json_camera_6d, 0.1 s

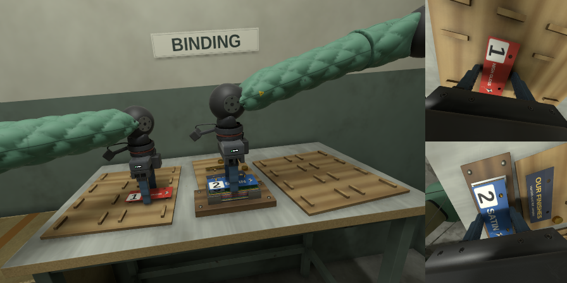R 50 105 537, 7 95 31, -12 -30 95, 55. L -184 148 590, 7 95 30, -9 -30 95, 69. Camera 331, -7 -95 -30
{"right": {"position": [0.050, 0.105, 0.537], "rotation": [-0.990, 0.104, -0.094, -0.121, -0.298, 0.947], "gripper": 0.055}, "left": {"position": [-0.184, 0.148, 0.590], "rotation": [-0.994, 0.096, -0.062, -0.088, -0.297, 0.951], "gripper": 0.069}}

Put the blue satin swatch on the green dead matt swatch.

{"right": {"position": [0.050, 0.106, 0.538], "rotation": [-0.991, 0.103, -0.085, -0.112, -0.297, 0.948], "gripper": 0.052}, "left": {"position": [-0.184, 0.150, 0.591], "rotation": [-0.994, 0.095, -0.062, -0.087, -0.297, 0.951], "gripper": 0.069}}
